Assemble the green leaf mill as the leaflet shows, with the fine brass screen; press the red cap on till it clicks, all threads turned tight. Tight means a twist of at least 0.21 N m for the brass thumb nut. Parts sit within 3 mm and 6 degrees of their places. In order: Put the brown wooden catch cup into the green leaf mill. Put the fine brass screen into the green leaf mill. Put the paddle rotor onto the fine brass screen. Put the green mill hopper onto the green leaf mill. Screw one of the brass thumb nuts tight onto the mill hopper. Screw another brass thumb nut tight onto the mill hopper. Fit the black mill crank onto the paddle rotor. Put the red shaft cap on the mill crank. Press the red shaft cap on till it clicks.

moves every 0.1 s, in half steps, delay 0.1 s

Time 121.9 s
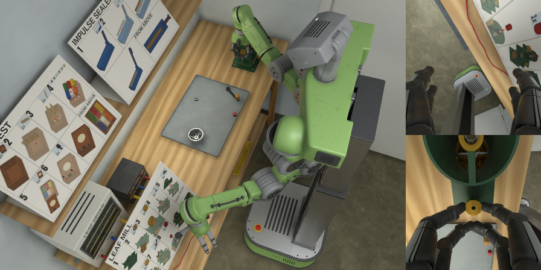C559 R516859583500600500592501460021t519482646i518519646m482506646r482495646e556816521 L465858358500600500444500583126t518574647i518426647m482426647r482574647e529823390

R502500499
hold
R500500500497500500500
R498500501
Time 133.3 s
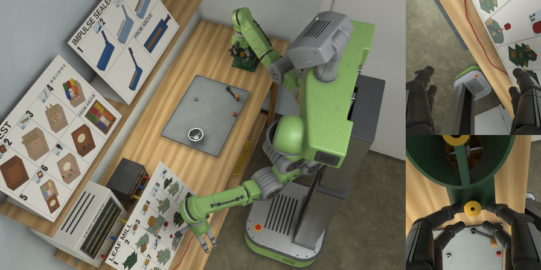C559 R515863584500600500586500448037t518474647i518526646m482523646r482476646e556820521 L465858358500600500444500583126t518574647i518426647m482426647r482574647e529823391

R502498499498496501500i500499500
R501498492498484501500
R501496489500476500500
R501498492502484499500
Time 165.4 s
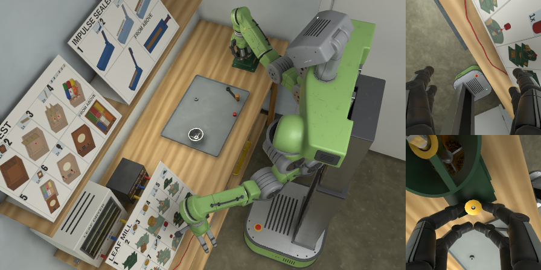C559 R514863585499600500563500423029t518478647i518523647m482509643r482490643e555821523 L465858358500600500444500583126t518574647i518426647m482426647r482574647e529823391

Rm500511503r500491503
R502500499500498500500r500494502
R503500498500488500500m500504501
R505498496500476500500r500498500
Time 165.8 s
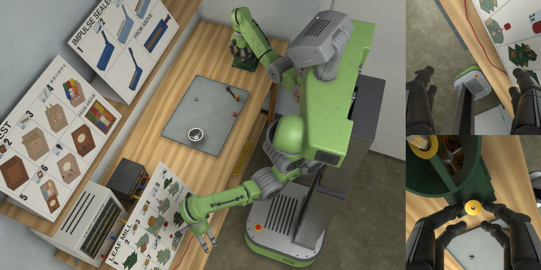C559 R514863585499600500564500423031t519477647i518524647m482521646r482479646e555821523 L465858359500600500444500583126t518574647i518426647m482426647r482574647e529823391

R505498496500472500500
R505500496500472500500m500501500
R505500496500482500500
R503498498
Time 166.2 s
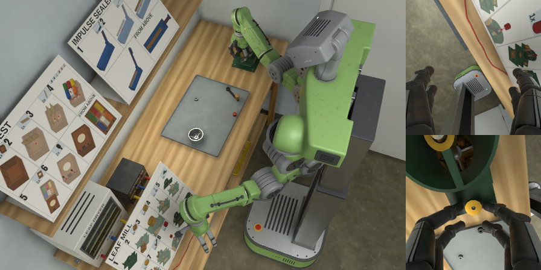C559 R514863584499600499577500436031t519477647i518524647m482523646r482477647e556820522 L465858358500600500444500583126t518574647i518426647m482426647r482574647e529823391

R502498499500498500500
hold
hold
Rt500502500i500498500m500499500r500501500
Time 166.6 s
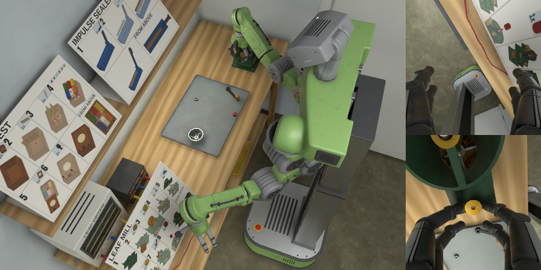C559 R514863584499600499579500439031t519477647i518524647m482523647r482477647e556820522 L465858359500600500444500583126t518574647i518426647m482426647r482574647e529823391

Rt500506500i500495500m500495500r500505500
Ri500495500
Rt500506500i500495500m500495500r500505500
Rt500500499i500500499m500495500r500505500
Rt500504498i500495498m500497499r500503499
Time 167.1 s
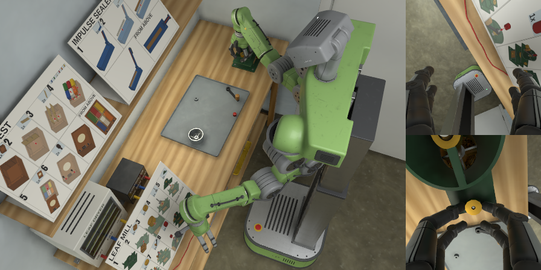C559 R514863584499600499579500439025t519480647i518521647m482519647r482481647e556820522 L465858359500600500444500583126t518574647i518426647m482426647r482574647e529823391

Rt500514494i500480492m500484493r500516493
Rt500524490i500468486m500473486r500527486
Rt500528486i500463480m500470482r500530482
Rt500527487m500479488r500521488
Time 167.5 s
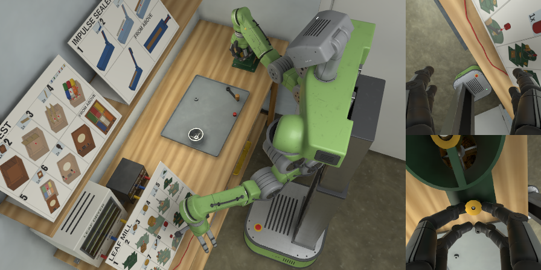C559 R514863584499600499579500439022t519482646i518520646m482506642r482494642e556820522 L465858359500600500444500583126t518574647i518426647m482426647r482574647e529823391

Ri500464481
Ri500465482m500480489r500520489
Rt499525488m500481489r500519489
Rt499524489i500467484m500482490r500518490
R499498496500506500500
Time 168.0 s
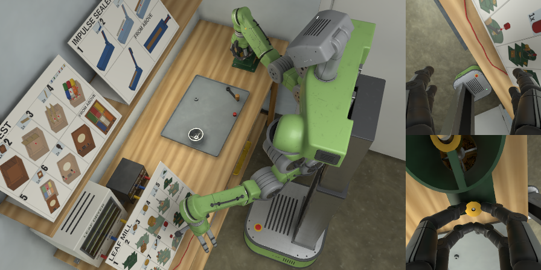C559 R515863584499600499579500439020t519483646i518519646m482505641r482495641e556820522 L465858359500600500444500583126t518574647i518426647m482426647r482574647e529823391

R499498496500512500500t499523490i500468485m500483491r500517491
R498498497500516500500i500469485
R496498495500520500500t500522490m500484491r500516491
R496498495500522500500
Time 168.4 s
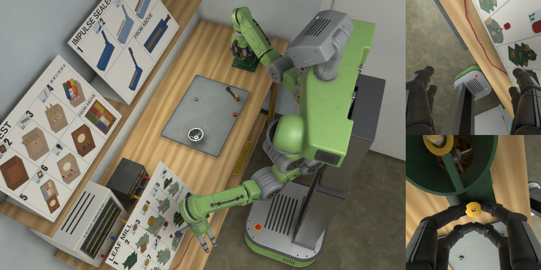C559 R515863585500600500573500432019t518483646i518519646m482505642r482495642e556820522 L465858359500600500444500583126t518574647i518426647m482426647r482574647e529823391

R495498497498520501500t500521490i500471486m500485492r500515492
R496496495498514501500t500520491i500471487m500486493r500514493
Ri500472487
hold
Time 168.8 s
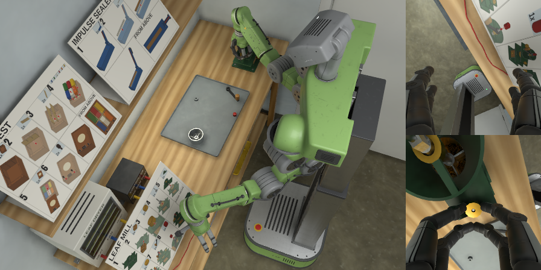C559 R515863585500600499565500424019t518483646i518518646m482505642r482495642e555821523 L465858359500600500444500583126t518574647i518426647m482426647r482574647e529823391

hold
R500498497500500500500
hold
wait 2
R502498499500500500500
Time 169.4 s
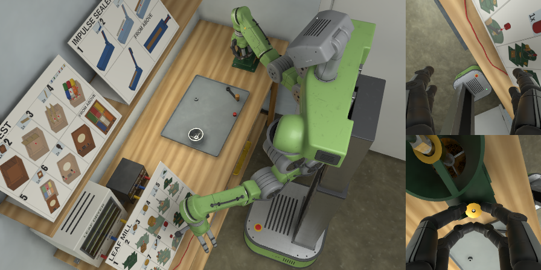C559 R515863585500600500565500424019t518484646i518518646m482505642r482495642e555821523 L465858359500600500444500583126t518574647i518426647m482426647r482574647e529823391

hold
R500498497
Rm500487493r500513493
R502498499m500488493r500512493
hold
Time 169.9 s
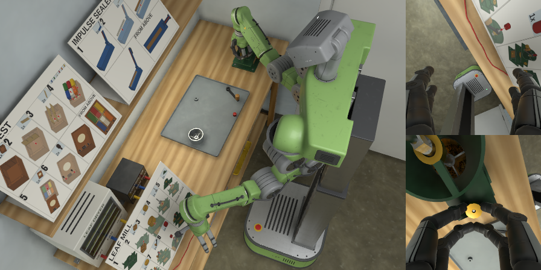C559 R515863586500600500565500424018t518484646i518518646m482505642r482495642e555821523 L465858359500600500444500583126t518574647i518426647m482426647r482574647e529823391

hold
Rm500489493r500511493
Rt501517493i500475489m500491494r500509494
Rt500508497i500488496m500498498r500502498
Rt500499500i500500501m500504501r500496501
Ri500501500m500505501r500495501
Rt500499500i500501500m500505501r500495501
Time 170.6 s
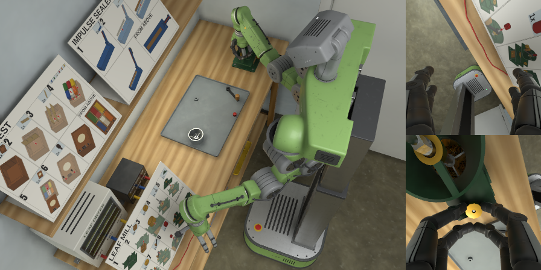C559 R515863586500600500565500424021t518483646i518520647m482508641r482493641e555821524 L465858359500600500444500583126t518574647i518426647m482426647r482574647e529823391

Rt500498499i500502499
Rt500497499i500503499m500503500r500497500
Rt500495500i500505500m500509503r500491503
Rm500510503r500489503
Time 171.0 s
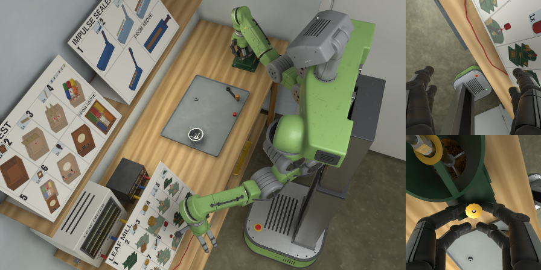C559 R515863586500600499565500424026t518480646i518522646m482512642r482488642e555821524 L465858359500600500444500583126t518574647i518426647m482426647r482574647e529823391

Ri500502501m500510504r500490504
Ri500499500r500494502
R501498494501492502500
R497498490501482502500
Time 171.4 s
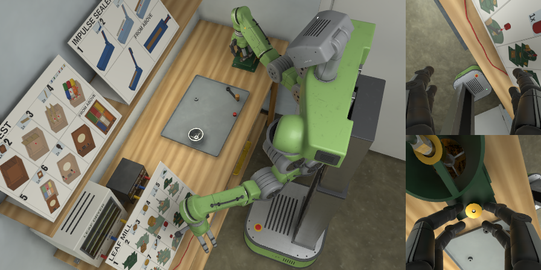C559 R515863586500600500566500425032t518477646i518525647m482523646r482477646e555821523 L465858359500600500444500583126t518574647i518426647m482426647r482574647e529823391

R499498488500476500500m500501500
R502498493500476500500
R505498496498484501500
hold
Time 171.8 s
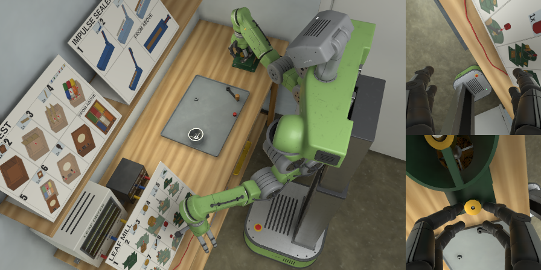C559 R514863584500600500577500436031t518477646i518524646m482524646r482477646e556821522 L465858358500600500444500583126t518574647i518426647m482426647r482574647e529823391

R502498499500498500500
hold
hold
Rt500506500i500494500m500494500r500505500
Rt500508500i500492500m500492500r500507500
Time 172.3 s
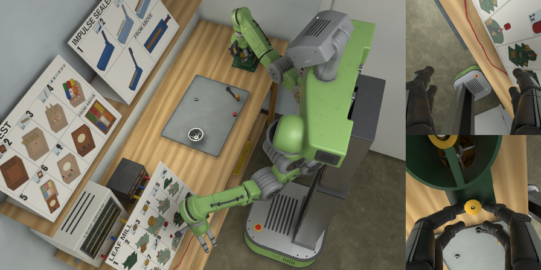C559 R514863584500600499578500438031t518477646i518524646m482524646r482477646e556820522 L465858359500600500444500583126t518574647i518426647m482426647r482574647e529823391

Rt500507498i500489497m500489497r500510497
Rt500515493i500478490m500479491r500521491
Rt500524488i500466481m500470483r500530483
Rr500525486
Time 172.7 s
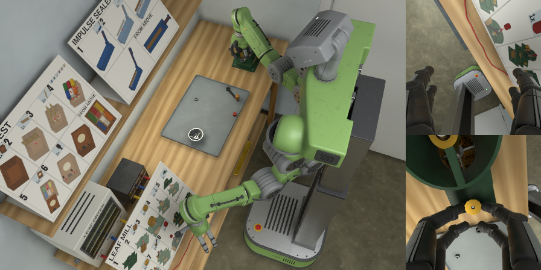C559 R514863584500600499578500438023t518480646i518519646m482511643r482488643e556820522 L465858358500600500444500583126t518574647i518426647m482426647r482574647e529823391

Rt501526488i500465482m500480489r500520490
Rm500481490
Rt501523490i500468485m500484492r500516492
Rt500525488i500465482m500481489r500519489
Rm500480489
R503498500500504500500
R503498500500506500500
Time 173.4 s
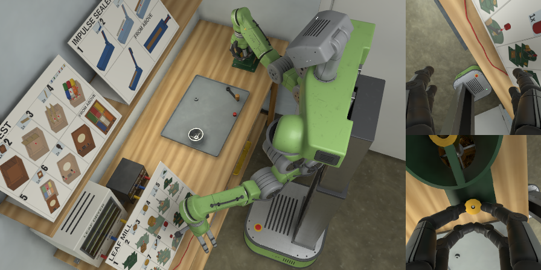C559 R514863584499600499578500438021t518482646i518519646m482505641r482495641e556820522 L465858358500600500444500583126t518574647i518426647m482426647r482574647e529823391

R503498500501506502500
R502498503501508502500
R502498503502508499500
R504498502502508499500
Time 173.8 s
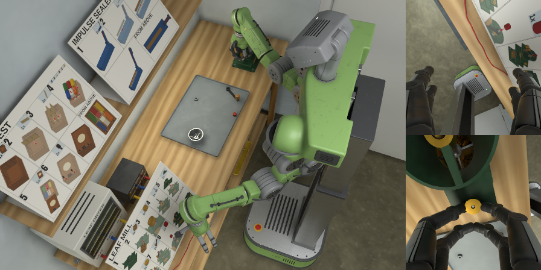C559 R514863584499600499575501434021t518482646i518519646m482505641r482495641e556821522 L465858358500600500444500583126t518574647i518426647m482426647r482574647e529823391

R503498500500508500500
R503498500500508500500
R504498502500508500500
R504498502500506500500
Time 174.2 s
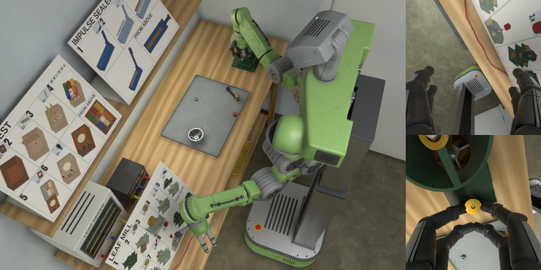C559 R514863584499600500572500430021t518482646i518518646m482505641r482495641e555821522 L465858358500600500444500583126t518574647i518426647m482426647r482574647e529823391

R504498502500506500500
R503498500500508500500
hold
R503498500
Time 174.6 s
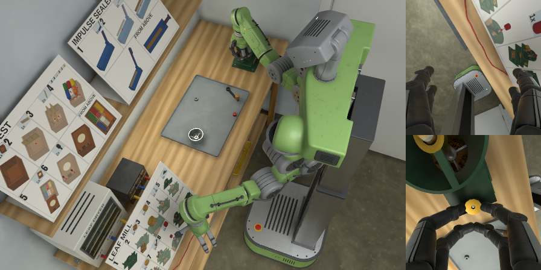C559 R514863584499600499568500427021t518482646i518518646m482505641r482495641e555821523 L465858358500600500444500583126t518574647i518426647m482426647r482574647e529823391

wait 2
Rt500517493i500476490m500487493r500513493
Rt500504499i500494499m500497499r500503499
Rt500499500i500501500m500501500r500499500
Rt500499500i500501500m500501500r500499500
Rt500498500i500501500m500501500r500499500
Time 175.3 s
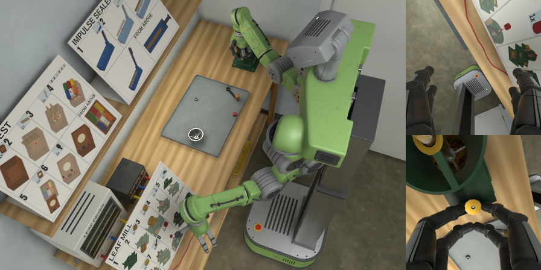C559 R514863584499600499568500426024t518480646i518520646m482507642r482493642e555821523 L465858358500600500444500583126t518574647i518426647m482426647r482574647e529823391

Rt500498500i500502500m500502500r500498500
Rt500497500i500503500m500502500r500498500
Rt500498500m500502500r500498500
Rt501500500i500501500m500507502r500493502
Rm500511503r500489503
R503498498500494500500t501500500m500511503r500488504
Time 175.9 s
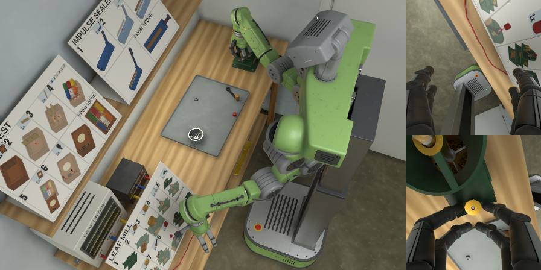C559 R514863584499600499568500426030t518477646i518523646m482512643r482488643e555821523 L465858359500600500444500583126t518574647i518426647m482426647r482574647e529823391

R506498495500470500500i500501500m500509503r500491503
R508500494500448500500r500494502
R509500493501436502500m500503501
R511498494501434502500m500502500
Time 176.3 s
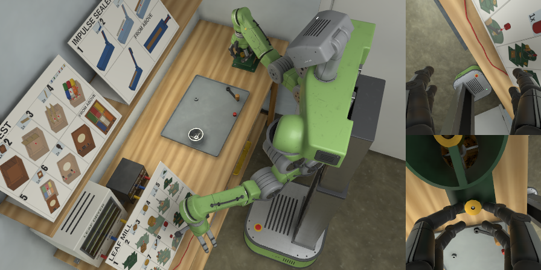C559 R515863584499600499585500447031t519477646i518524647m482522646r482478646e556820522 L465858359500600500444500583126t518574647i518426647m482426647r482574647e529823391

R511498494500438500500
R510498497500448500500m500501500
R506500498500472500500
hold
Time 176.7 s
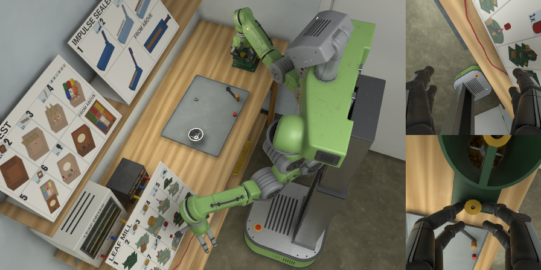C559 R517863583499600499599501486031t519477646i518524646m482524646r482477646e558818520 L465858358500600500444500583126t518574647i518426647m482426647r482574647e529823391

hold
Ri500499500r500501500
Rt500506500i500494500m500494500r500504500
Rt500509500i500490500m500491500
Rt500504500i500495500m500496500r500504500
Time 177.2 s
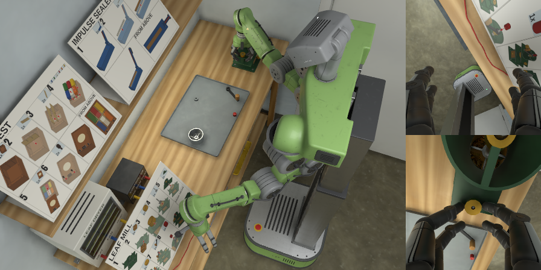C559 R517863583499600499599501487026t519479646i518521647m482521646r482479646e558818520 L465858358500600500444500583126t518574647i518426647m482426647r482574647e529823391

Rt500499500i500500499m500496500r500504500
Ri500500499m500497500r500504500
Rr500504500
Rt500508498i500488497m500491497r500509497
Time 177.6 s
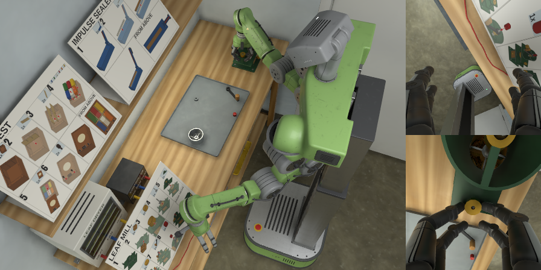C559 R517863583499600499599501486025t519479647i518521646m482516646r482483646e558818520 L465858358500600500444500583126t518574647i518426647m482426647r482574647e529823391

Rt500518493i500475490m500479490r500521490
Rt500526488i500464481m500469482r500531482
Ri500464481r500524485
Rt499526488m500478487r500522488
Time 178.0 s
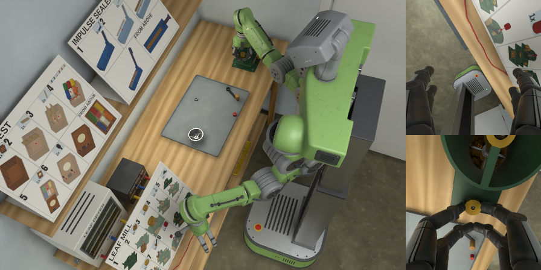C559 R517863583499600499599501486020t519482646i518518646m482505642r482494642e558818520 L465858359500600500444500583126t518574647i518426647m482426647r482574647e529823391

Rt499525489i500465482m500479488r500521489
Rr500520489
Rt500523489i500467483m500481489r500519489
Rt500522490i500468484m500482490r500517490
R502498499500506500500t500521491i500469486m500483491r500516491
R500498500500516500500i500470486m500484491
R497498500500530500500r500515492
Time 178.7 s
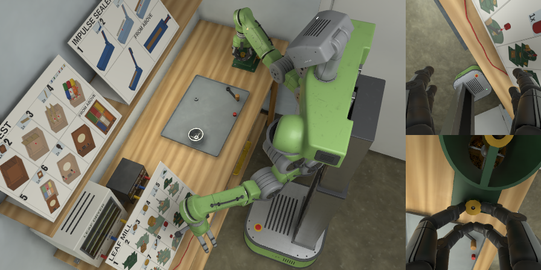C559 R516863583499600499598501483020t519482646i518518646m482505642r482495642e558818520 L465858359500600500444500583126t518574647i518426647m482426647r482574647e529823391

R496498501500542500500t500520491i500471486m500485491
R494498502500550500500i500472487m500485492
R494498502500550500500t501519492r500514493
R496498501500544500500m500486492
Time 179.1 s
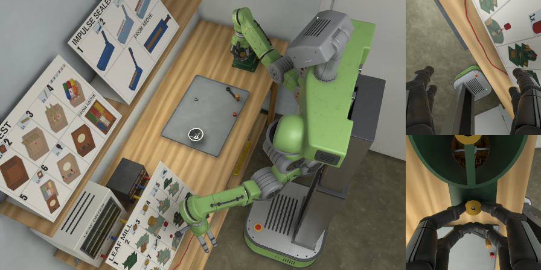C559 R515863584499600499588500453020t517482646i518518646m482505642r482494642e556819521 L465858359500600500444500583126t518574647i518426647m482426647r482574647e529823391

R497498500500536500500
R500498500500522500500
R500498500500510500500m500486493
Ri499472488r500513493
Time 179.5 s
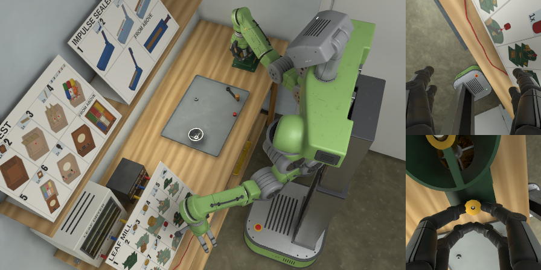C559 R514863584499600499577500436021t517482647i518518646m482505642r482494642e556821522 L465858359500600500444500583126t518574647i518426647m482426647r482574647e529823391

R502498499i499473488
hold
R500498500500512500500t501518492i499473487m500487493
R498498501500526500500i498473488r500512494
R498498501500534500500i498473488
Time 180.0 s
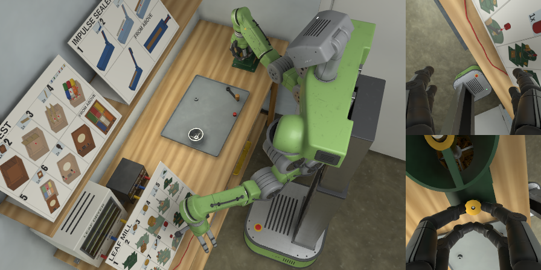C559 R514863584499600499575500433021t517482646i518519647m482505642r482494642e555821522 L465858359500600500444500583126t518574647i518426647m482426647r482574647e529823391

R498498501500536500500i498473487
R500498503500528500500t502519492i498472487r500513493
Ri498473488
Ri498473488m500486493
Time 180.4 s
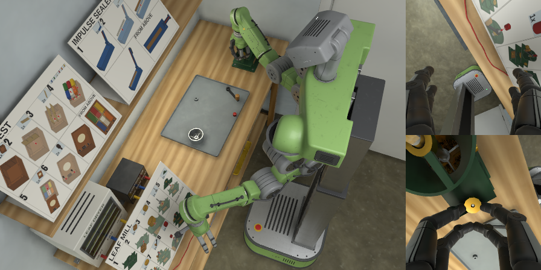C559 R513863584499600499558500418019t517482646i518517646m482505642r482494642e555822523 L465858358500600500444500583126t518574647i518426647m482426647r482574647e529823391

Rt501519492i498474488
R503498500500500500500i497474488
Ri497474488
Ri497474488
Ri497474488
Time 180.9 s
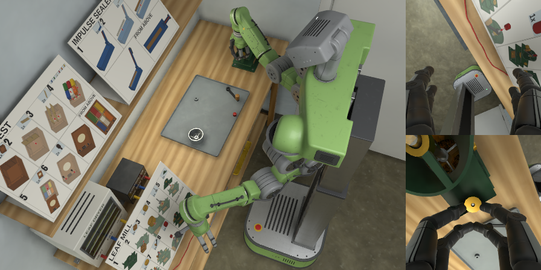C559 R512863584499600498557499418019t518483646i518517646m482505642r482494642e555822523 L465858358500600500444500583126t518574647i518426647m482426647r482574647e529823391

Ri497474488
R502498499500500500500i497474488
Ri497474488
Rm500487493
Rr500512493
Rt501511496i500484494m500493496r500506496
Rt500502499i500497499m500501499r500499499
Rt500499500i500501500m500503500r500497500
Rt500499500i500501500m500504501r500497501
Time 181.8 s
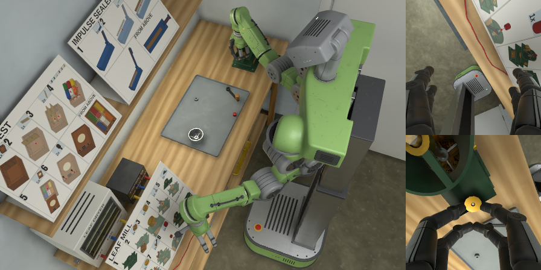C559 R512863584499600498557499418021t518482647i518518646m482506642r482493642e554822524 L465858358500600500444500583126t518574647i518426647m482426647r482574647e529823391

Rt500499500i500501500m500504501r500497501
Rt500498500i500502500r500497501
Rt500493500i500507500m500512502r500488502
Rt500491500i500508500m500514503r500486503
Rt500495500i500505500m500513503r500487503
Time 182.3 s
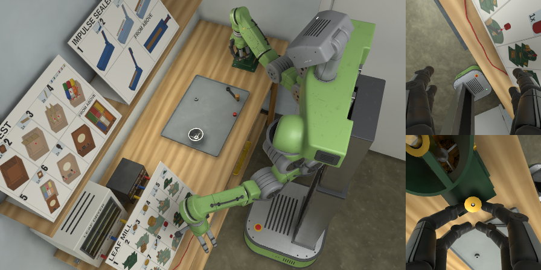C559 R512863584499600498557499418028t518478647i518521647m482512643r482488643e554822524 L465858359500600500444500583126t518574647i518426647m482426647r482574647e529823391

Rt500499500m500509502r500492502
R503494500t500502500
R505480503503502500500
R503468510503506500500m500501500
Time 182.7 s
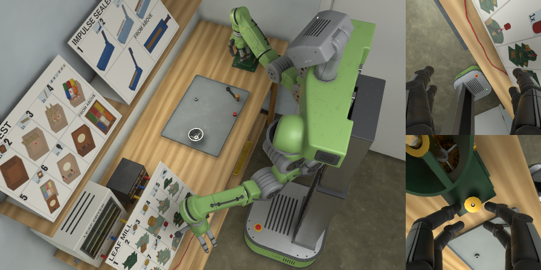C559 R513862584499600498557499418037t518473647i518527647m482525646r482475646e554821524 L465858359500600500444500583126t518574647i518426647m482426647r482574647e529823391

R490470523502518499500e483470524
R476476544499534498500e472468542
R465482563500552500500
R464486577500566500500
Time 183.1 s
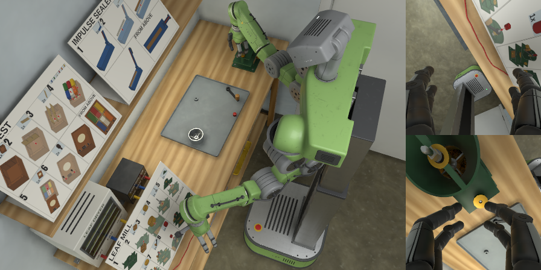C559 R510857590500600499545500411036t518474647i518527647m482526646r482475646e551816529 L465858358500600500444500583126t518574647i518426647m482426647r482574647e529823391

R470492582501576502500
R485496581501580502500
R501498573503582500500
R514496566503582500500
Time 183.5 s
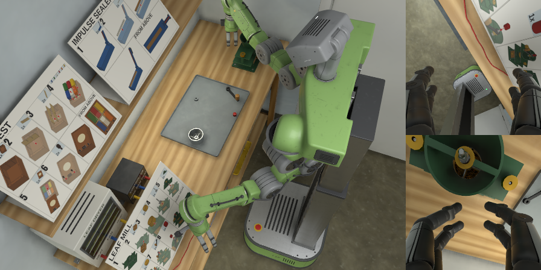C559 R504856607500600498493498400036t518474647i518527647m482526646r482475646e544811544 L465858359500600500444500583126t518574647i518426647m482426647r482574647e529823391

R524498560503582500500
R537496557503582500500
R550496550503582500500
R563498545501582502500
